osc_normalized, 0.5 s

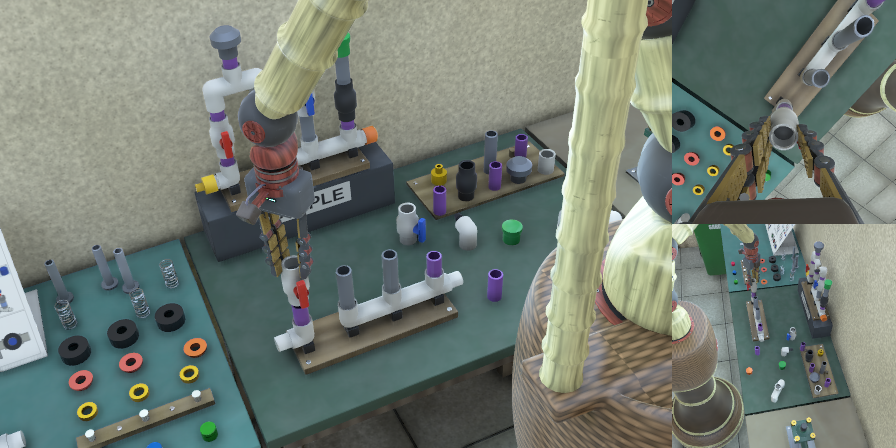R 428 385 219, 0 0 -100, -73 -68 0, 33. Base. Camera -493 565 1087, 73 -21 -65, -34 -94 -9

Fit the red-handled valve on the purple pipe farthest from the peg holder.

[-0.008, 0.002, -0.131, 0.012, 0.004, -0.015, 0.99, 0.000, 0.000, 0.000]
